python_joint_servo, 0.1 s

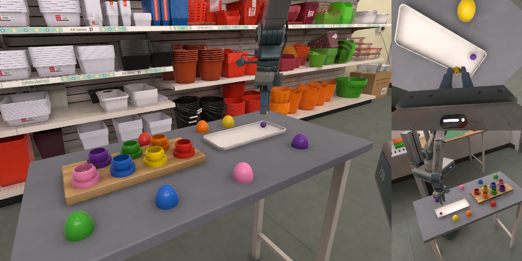R joints 12 42 -38 105 35 46 -69, 444 -328 87, 0 0 -100, 0 -100 0, 21. Torso joints 537. Base. Camera 291 424 304, 44 -82 -36, -89 -46 -4
arm.servo_j([0.210, 0.729, -0.670, 1.826, 0.610, 0.800, -1.197])
arm.gripper.move(0.021)
torso.move(0.537)
base.move(0.000, 0.000, 0.000)

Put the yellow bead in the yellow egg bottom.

arm.servo_j([0.080, 0.697, -0.700, 1.846, 0.594, 0.820, -1.088])
arm.gripper.move(0.019)
